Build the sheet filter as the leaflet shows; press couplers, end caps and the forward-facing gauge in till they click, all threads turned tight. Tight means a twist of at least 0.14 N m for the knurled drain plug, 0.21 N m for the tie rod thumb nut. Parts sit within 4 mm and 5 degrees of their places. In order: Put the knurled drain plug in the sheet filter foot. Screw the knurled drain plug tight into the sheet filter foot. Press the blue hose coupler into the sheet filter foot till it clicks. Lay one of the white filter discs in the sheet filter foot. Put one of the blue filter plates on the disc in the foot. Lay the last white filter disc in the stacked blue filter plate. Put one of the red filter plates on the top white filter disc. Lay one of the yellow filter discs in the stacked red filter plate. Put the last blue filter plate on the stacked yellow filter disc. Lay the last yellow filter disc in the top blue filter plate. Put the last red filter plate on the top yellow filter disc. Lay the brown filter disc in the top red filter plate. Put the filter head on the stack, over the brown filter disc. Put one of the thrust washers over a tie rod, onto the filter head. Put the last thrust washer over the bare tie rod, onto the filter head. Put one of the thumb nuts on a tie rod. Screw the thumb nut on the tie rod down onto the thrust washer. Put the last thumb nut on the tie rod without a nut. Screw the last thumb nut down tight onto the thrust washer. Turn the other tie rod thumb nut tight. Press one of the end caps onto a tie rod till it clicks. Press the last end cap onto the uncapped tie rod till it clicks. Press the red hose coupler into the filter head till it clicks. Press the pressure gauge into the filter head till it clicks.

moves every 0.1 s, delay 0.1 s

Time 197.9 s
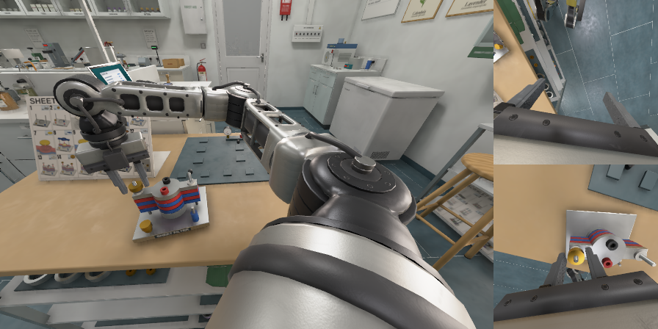C536 R427577323501600500579500561037e494534346 L388517221500600500452500412110e408495160 E438536

R500500500499445500500
R500500500499446500500
R500500500500446500500
R500500500500445500500
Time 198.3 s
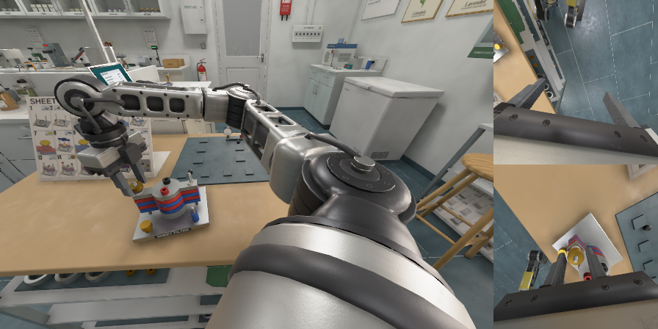C536 R427577323501600499511500599037e494535346 L388517221500600500452500412110e408495160 E438536

R500500500500445500500e501497500
R500500500500445500500
R500500500500445500500
R500500499499445500500
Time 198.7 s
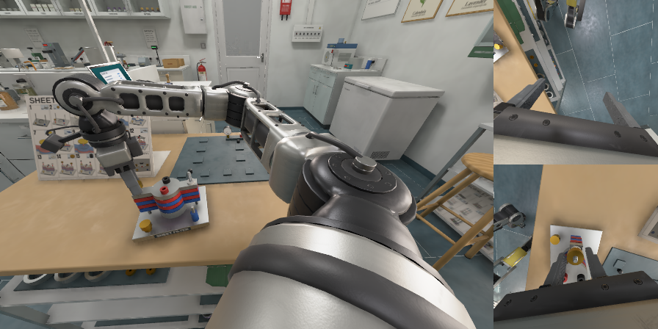C536 R427576324501600500435500576037e494533346 L388516220500600500452500412110e409494160 E438536

R500500500499446500500
R500500500500446500500
R500500500500445500500
R500500500500445500500
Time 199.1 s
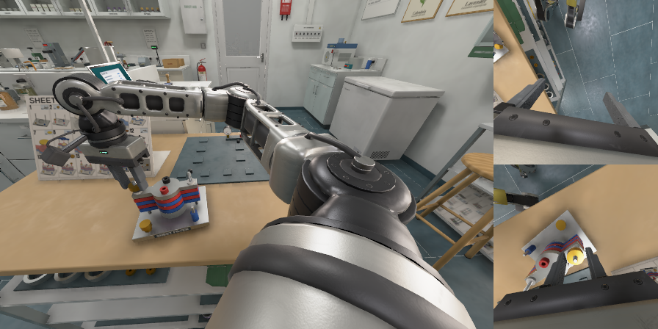C536 R427576323500600500400500505037e494534346 L388516221500600500452500412110e409494160 E438536

R500500500500445500500
R500500500500445500500
R500500500499446500500e500498500
R500500500499446500500
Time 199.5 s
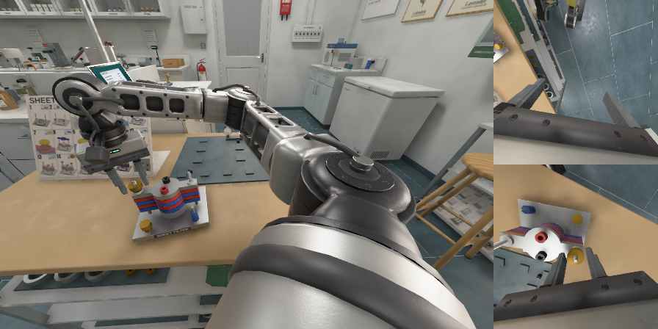C536 R427576323500600500428500431037e493535346 L388516221500600500452500412110e409494160 E438536

R500500500500445500500
R500500500500449500500
R500500500500468500500
R500500500500488500500
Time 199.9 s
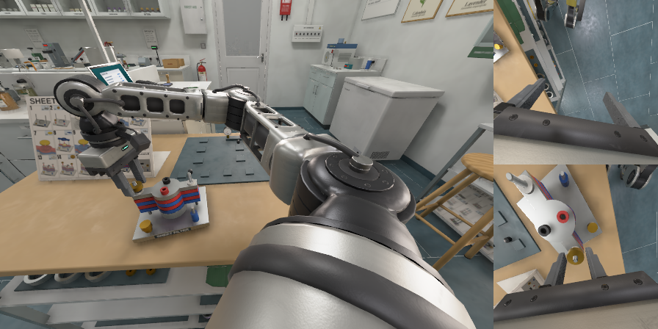C536 R427577323500600500499500400037e494536346 L388517221500600500452500412110e408495160 E438536

hold
hold
R500500500500523500463
R500500500500545500500
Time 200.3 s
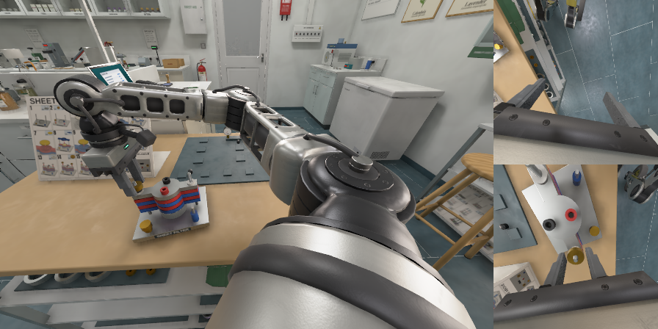C536 R427577323501600500509500400037e493536346 L388517220500600500452500412110e408495160 E438536

R500500500500554500500
R500500500500555500500e500497500
R500500500500555500500
R500500500501555500500
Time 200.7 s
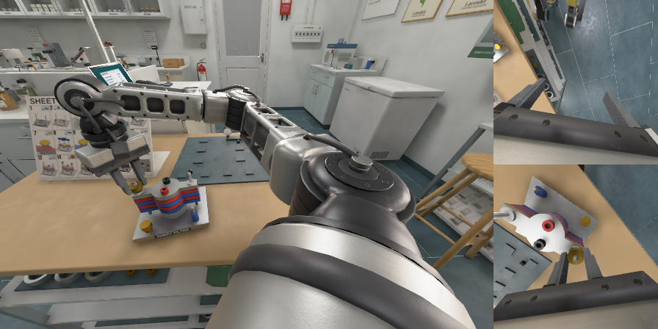C536 R427577323500600500441500420029e494536346 L388517221500600500452500412110e408495160 E438536

R500500500501555500500
R500500500500555500500
R500500500500555500500
R500500500500555500500e501495500
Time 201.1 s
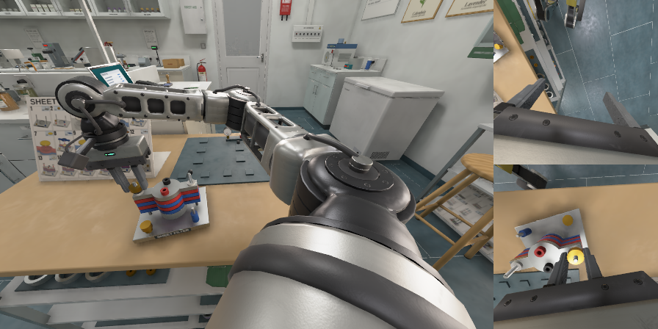C536 R427577324500600500401500488029e494536346 L388517221500600500452500412110e408495159 E438536

R500500500500554500500
R499500500500555500500
R499500500500555500500
R499500500500555500500
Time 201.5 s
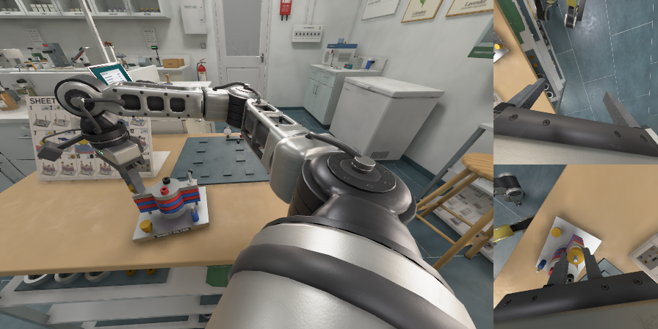C536 R427577324500600500423500564029e494534346 L388517220500600500452500412110e408495160 E438536

R499500500500555500500
R499500500500555500500
R499500500500555500500
R499500500500555500500
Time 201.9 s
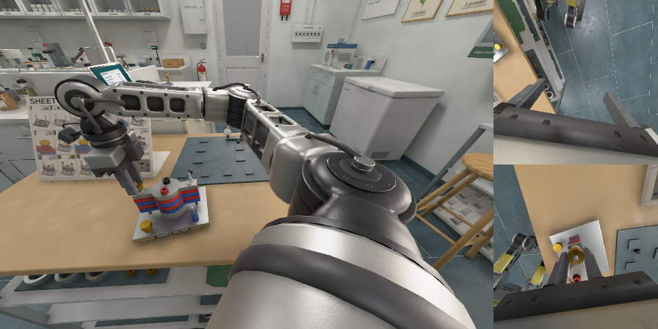C536 R427577323500600500494500600029e494534346 L388517221500600500452500412110e408495160 E438536

R499500500500554500500
R499500500500554500500e501495500
R499500500500555500500
R499500500500555500500
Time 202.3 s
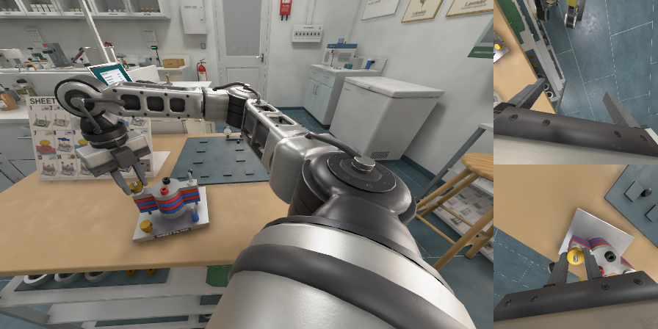C536 R427577323500600500568500574029e494533346 L388517221500600500452500412110e408495160 E438536

R499500500501555500500
R499500500501555500500
R500500501500555500500
R500500501500555500500
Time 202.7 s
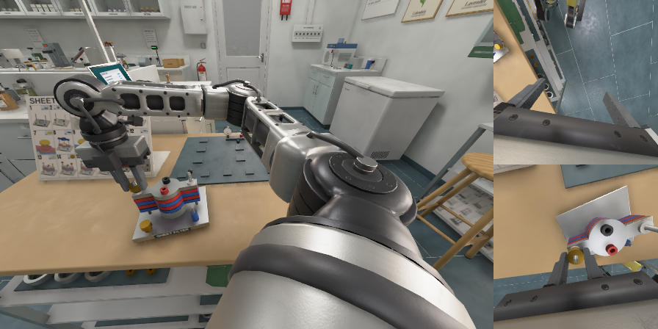C536 R427577323500600500600500501029e494533346 L388517220500600500452500412110e408495160 E438536

R500500500500555500500
R500500500500551499500
R500500500500532499500
R500500500500512500500
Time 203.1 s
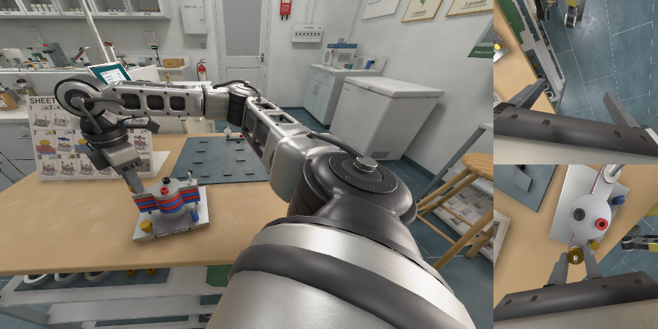C536 R427577323500600500571500429029e494533346 L388517221500600500452500412110e408495160 E438536

hold
hold
R500500500500477500510
R500500500500455500508
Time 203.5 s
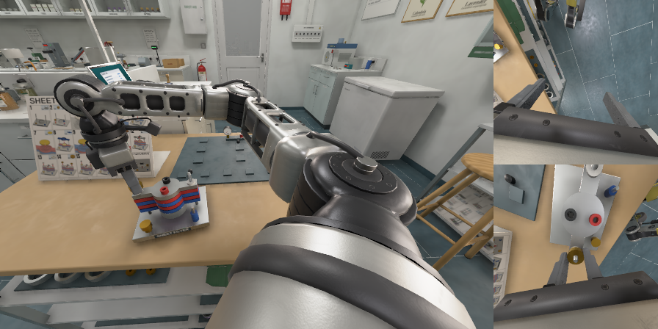C536 R427577323500600500563500422029e494533346 L388517221500600500452500412110e408495160 E438536

R500500500500446500500e500498500
R500500500500445500500
R500500500500445500500
R500501500500445500500
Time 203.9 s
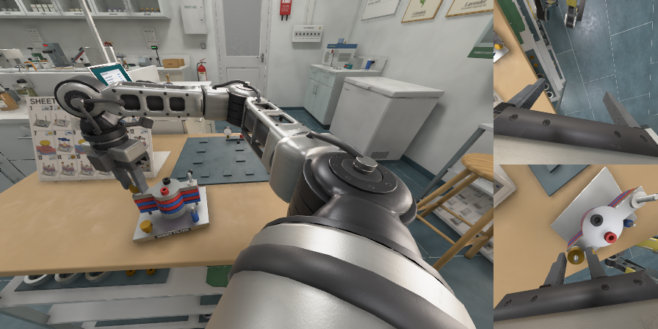C536 R427577323500600500599500484037e494533346 L388517221500600500452500412110e408495160 E438536

R500500500500445500500
R500500500500445500500
R500500500500446500500
R500500500499446500500
